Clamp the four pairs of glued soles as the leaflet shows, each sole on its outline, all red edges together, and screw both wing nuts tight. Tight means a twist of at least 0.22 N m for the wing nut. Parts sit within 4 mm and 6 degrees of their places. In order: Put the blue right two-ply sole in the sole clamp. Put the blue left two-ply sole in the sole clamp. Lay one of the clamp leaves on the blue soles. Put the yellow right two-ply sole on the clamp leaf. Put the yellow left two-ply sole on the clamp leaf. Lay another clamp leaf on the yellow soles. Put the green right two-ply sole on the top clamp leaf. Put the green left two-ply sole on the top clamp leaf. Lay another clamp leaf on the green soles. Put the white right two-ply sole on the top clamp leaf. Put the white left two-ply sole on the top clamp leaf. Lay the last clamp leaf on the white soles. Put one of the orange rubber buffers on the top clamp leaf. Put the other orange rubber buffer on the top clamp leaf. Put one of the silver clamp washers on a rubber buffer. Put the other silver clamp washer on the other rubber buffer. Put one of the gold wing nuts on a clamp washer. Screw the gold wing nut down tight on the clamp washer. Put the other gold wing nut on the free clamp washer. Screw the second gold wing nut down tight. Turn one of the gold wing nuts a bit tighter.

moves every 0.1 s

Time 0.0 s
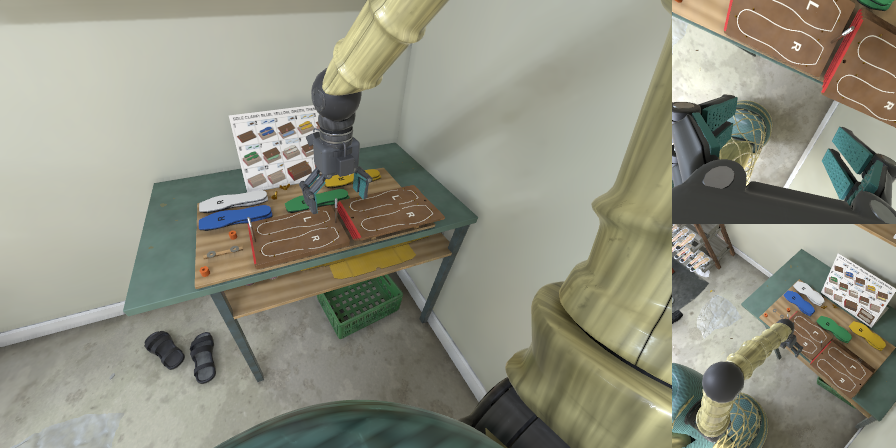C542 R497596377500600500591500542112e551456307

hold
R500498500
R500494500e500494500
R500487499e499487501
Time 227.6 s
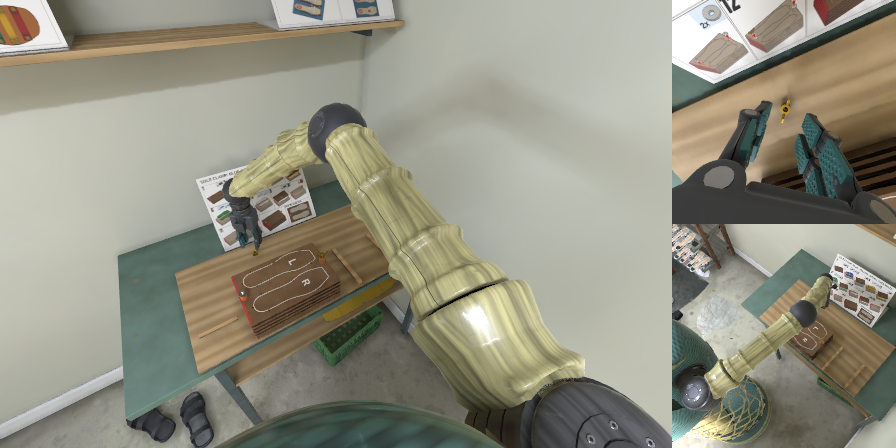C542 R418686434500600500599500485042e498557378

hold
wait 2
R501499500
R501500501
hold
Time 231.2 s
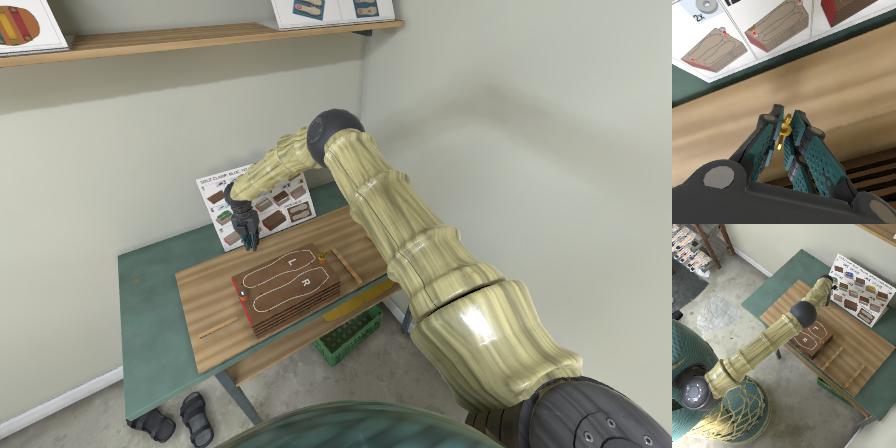C542 R419687434500600501600500492013e498558378

R503465486500476500500e517472502
R504477479500464500500e519478502
R505484474500455500500e521485504
R506490470499450499500e521490504
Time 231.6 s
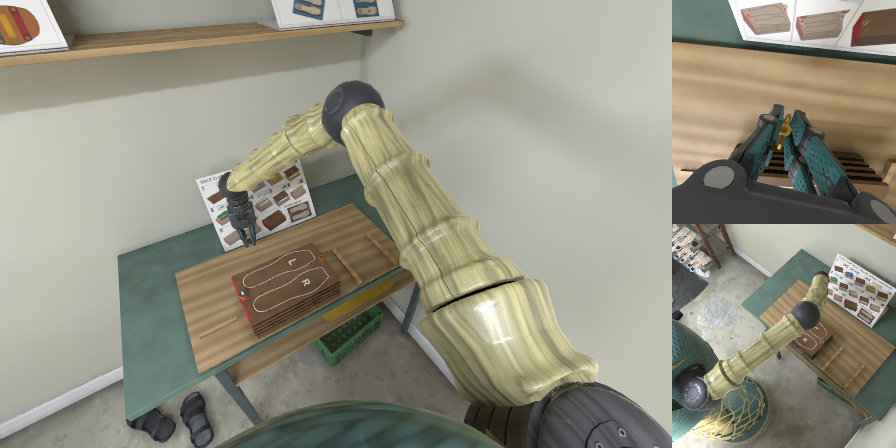C542 R420676425499600501591500542013e507547379

R507491470500448499500e522493505
R506493468500447500500
R506494468499447500500
R507493469499447500500e519498504
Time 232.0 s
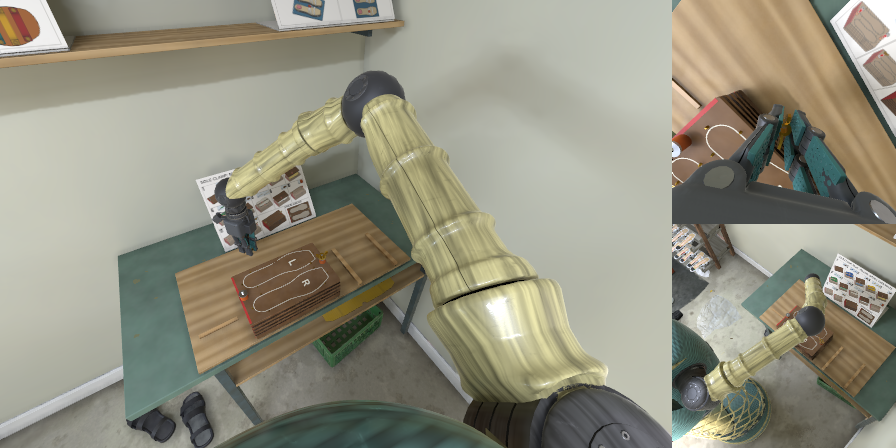C542 R423673412500600501533500594013e515544380

R506493469500446500500e520499504
R507493469500446500500e518498503
R506493468500446500500e516500503
R506493468500447500500e516501503
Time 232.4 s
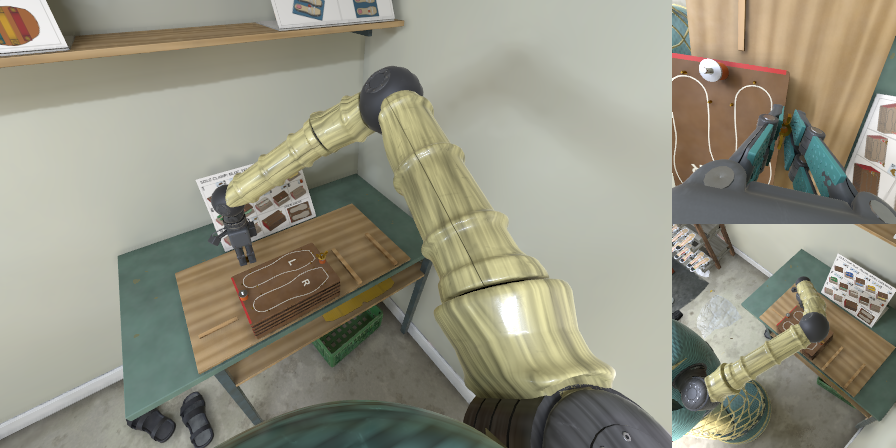C542 R425669398499600501453499588013e523543381

R507494468499447499500e513500502
R507493469499447499500e511498501
R506493469500446500500e510499501
R506493469500446500500e511501502
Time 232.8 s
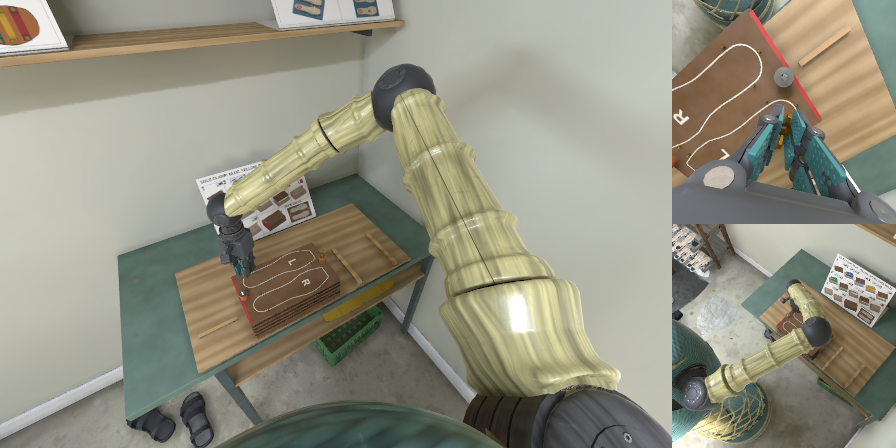C542 R428666384500600500404500527013e529542382

R507493469500447500500e509500501
R506494470499449500500e508500501
R505495472499453500500e506501501
R504496479500464500500e503499500
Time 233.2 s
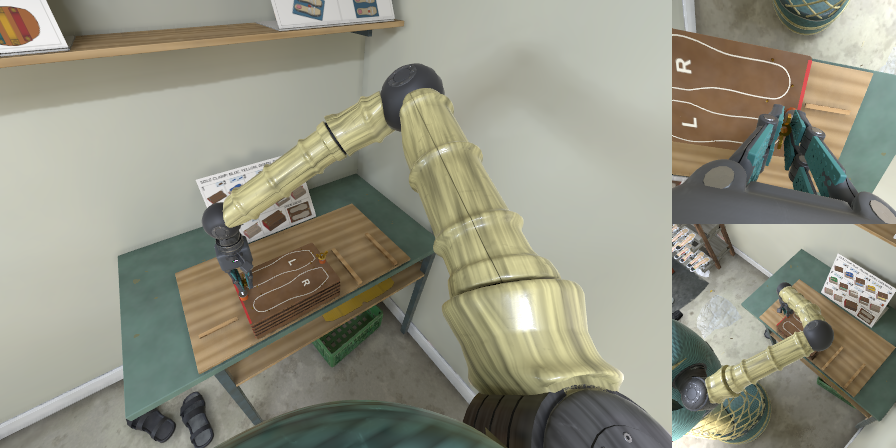C542 R430664371500600500412500452013e532542382

R503497487500477500500e502500500
R501498494500489500500
hold
hold
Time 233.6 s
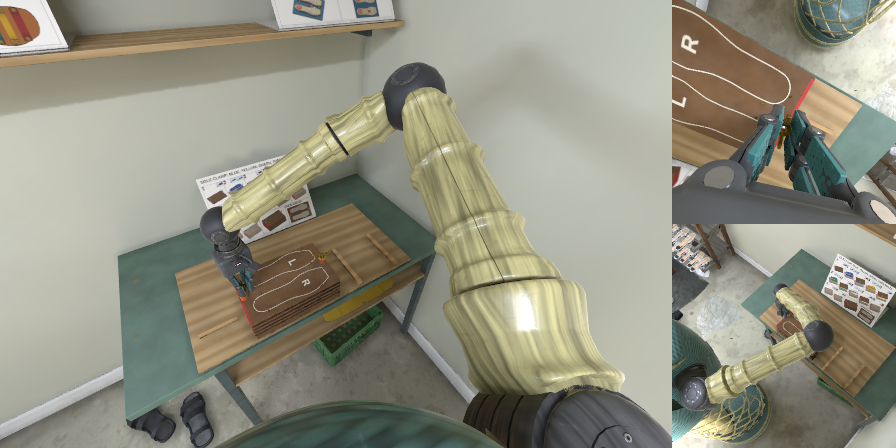C542 R431663368500600500425500434013e533542382

hold
hold
R497504502
R494509504
R491514507
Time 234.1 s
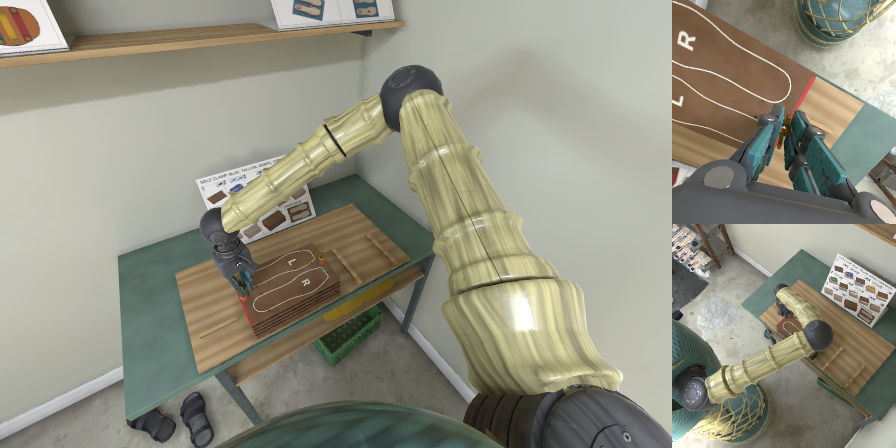C542 R430665369500600500424500434013e531543382

R489515508
R491512506500500500500
R495508503e497510502
R498507502e500509502
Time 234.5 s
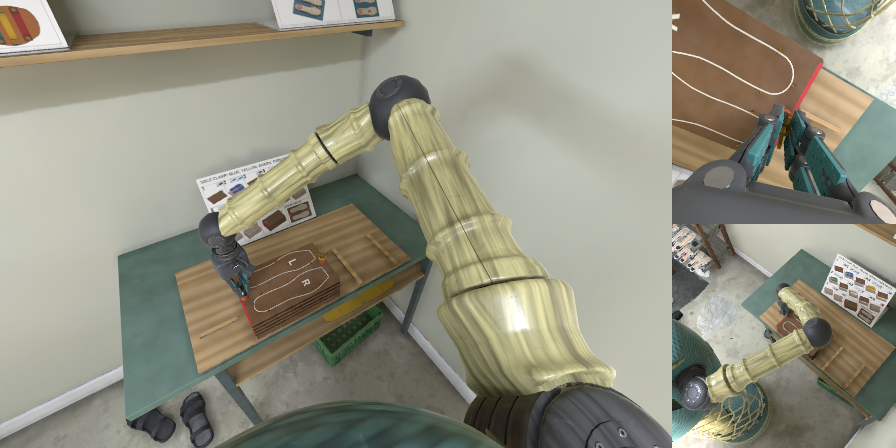C542 R427671371500600500425500434013e527548383

R500507500e499506501
R500505499e498502500
hold
hold
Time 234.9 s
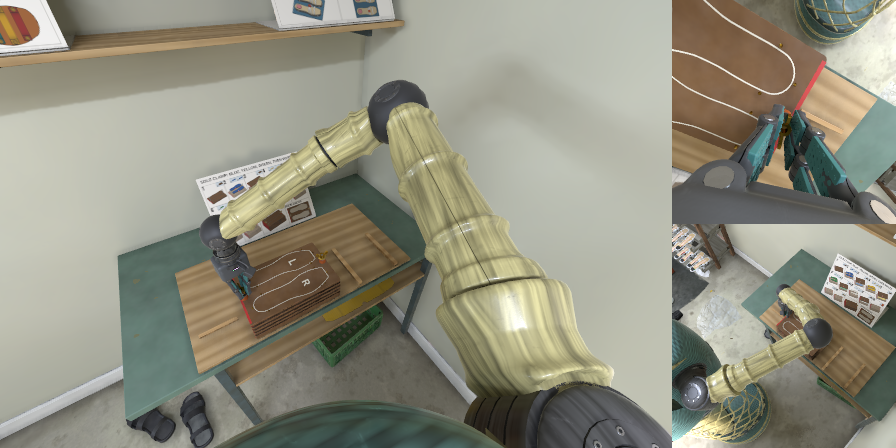C542 R426673372500600500424500434013e527549383

hold
R500501500500508500500
R500503500500517500500
R499503500500530500500e496498499
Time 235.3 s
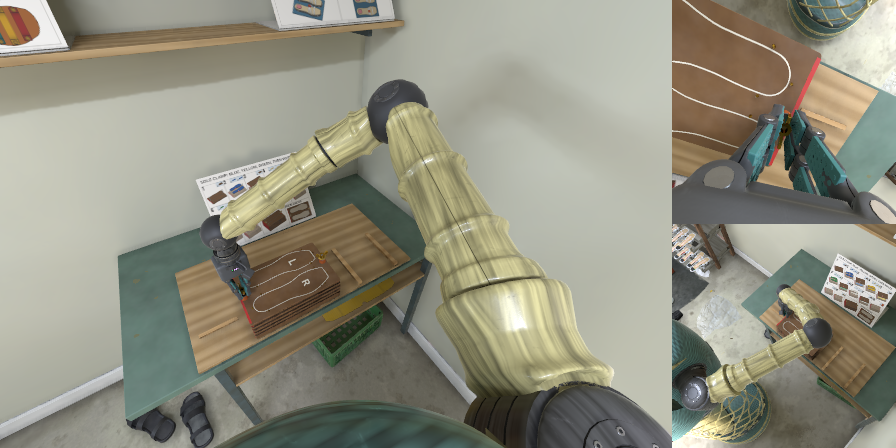C542 R426673371500600499417500444013e526549383

R500501500500540499500
R500501500500542500500e495495498
R500502500500537500533
R500502500500523500500e497499499
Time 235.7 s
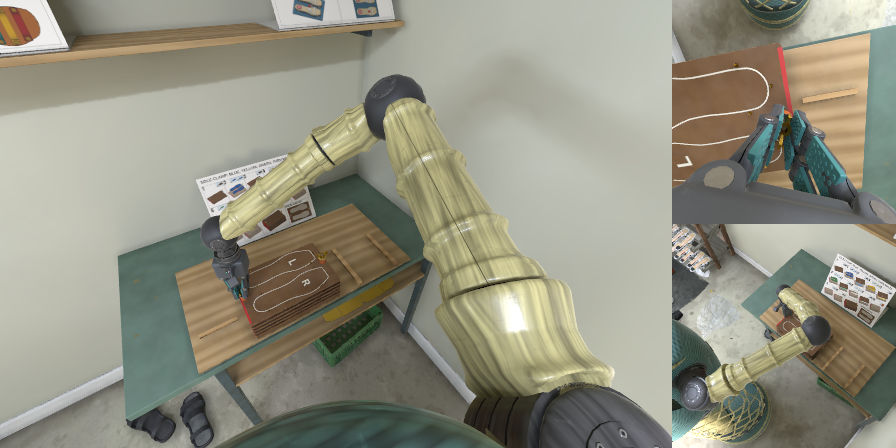C542 R426673372500600500400500500014e524546382

hold
hold
R499497497
R495492483
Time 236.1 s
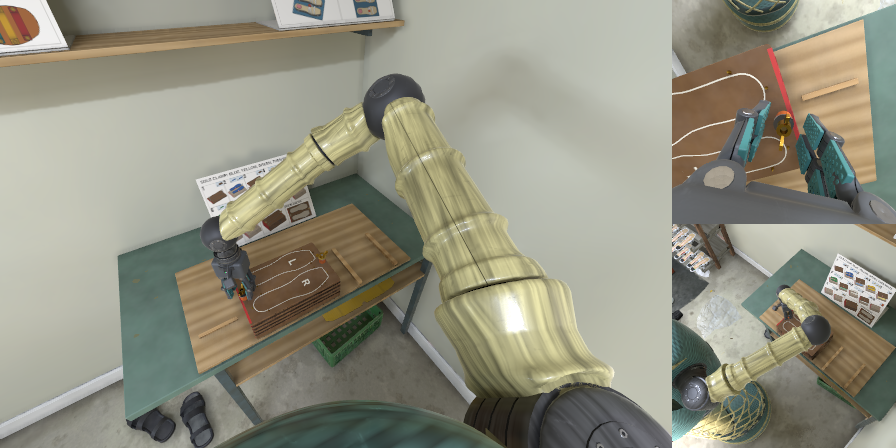C542 R426673371500600500400500507046e524546382

R489488470e486490495
R483491474e481495495
R478496486e479502496
R477500500e481506497
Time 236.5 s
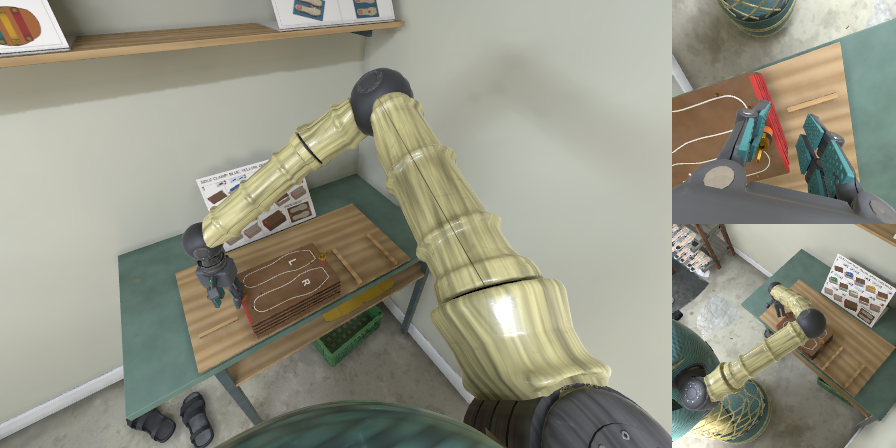C542 R420670362500600500400500507046e517544381

R478501509e484508498
R484500522e495509501
R492500534e503509503
R500500541e511510505
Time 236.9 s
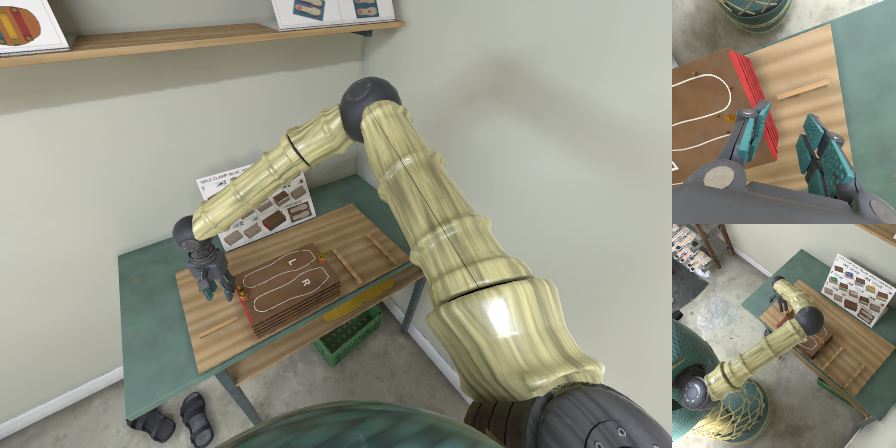C542 R413670371500600500400500507046e514547381

R507501540
R515501527
R521500513
R524499500
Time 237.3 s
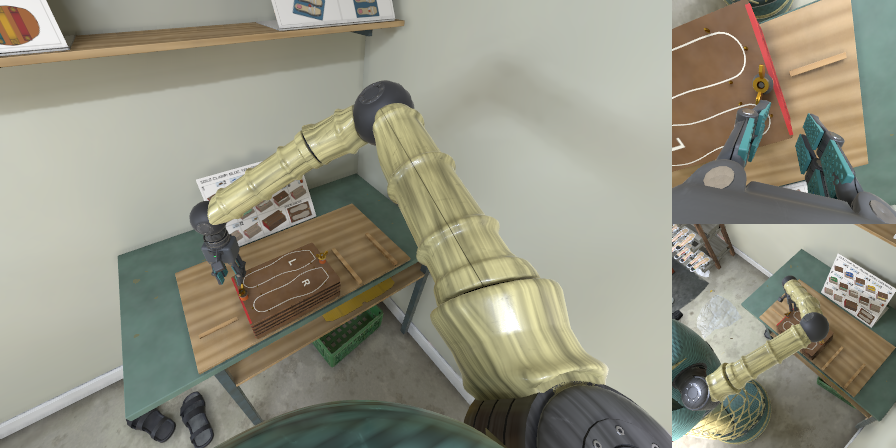C542 R419671382500600499400500507046e521549382

R524499491e519494502
R516500477e510493500
R507500465e498492498
R498500458e487493496
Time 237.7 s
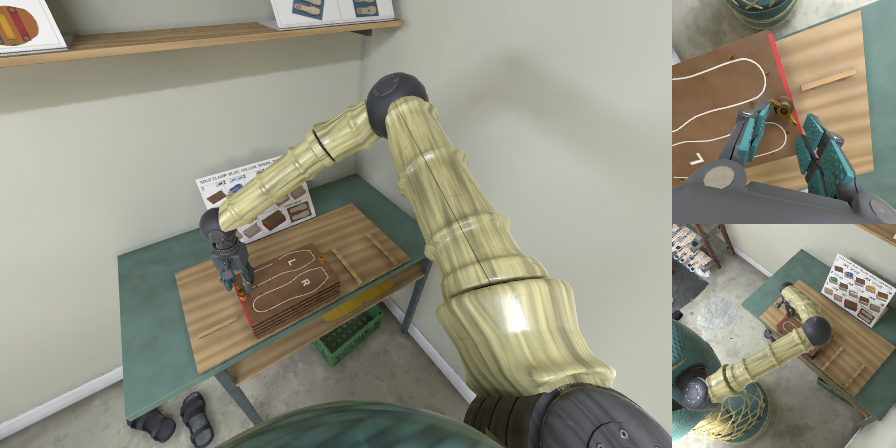C542 R425671374499600500400499507046e525545382

R493500459e484495496
R486500472e481499496
R479500487e478503496
R475500499e480506497
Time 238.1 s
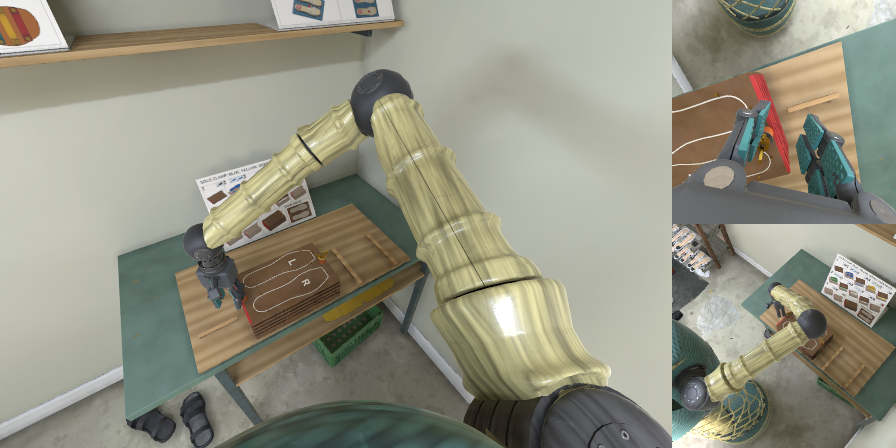C542 R420671362500600500400500507046e517544381

R476500508e484508498
R484500522e495509501
R493500535e504509503
R501500542e510507504
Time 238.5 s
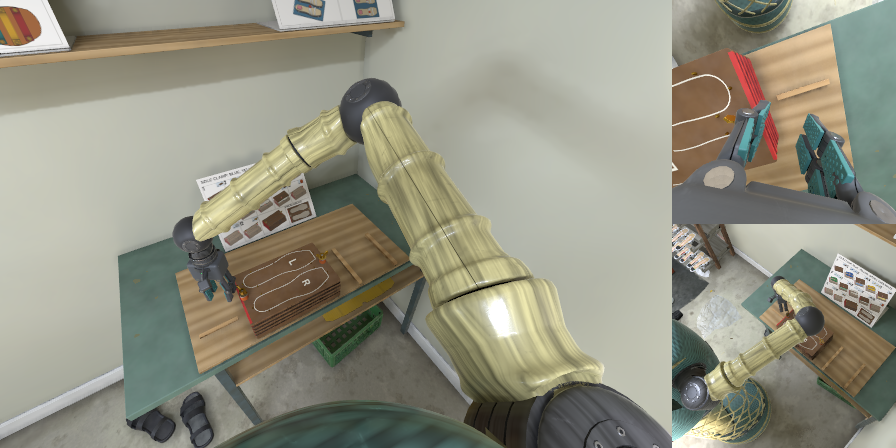C542 R413671371500600500400500507046e514548381

R507500540e514507505
R514500527e518504505
R521500513e521499504
R525500500
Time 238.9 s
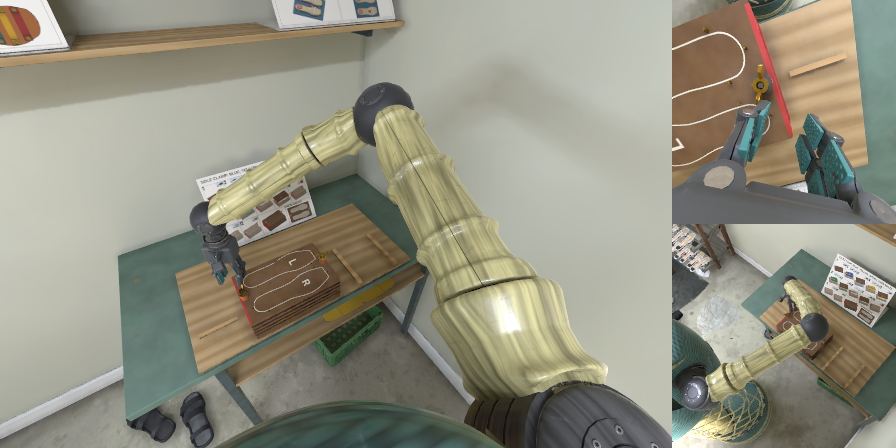C542 R419671382500600499400500507046e521550383

R524499491
R516500477
R506500465e498493498
R498500458e489495497
